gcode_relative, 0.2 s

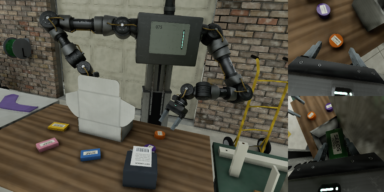R 281 -344 156, 43 49 -76, 76 -65 1, 57. L 321 0 70, 29 -53 -80, -88 -48 0, 88. Base. Camera 1148 -214 531, -93 9 -35, 7 100 7

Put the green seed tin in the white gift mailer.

T1 G91 G1 X13.2 Y21.3 Z-18.5 A0.0 B0.6 C-0.4 S52.0
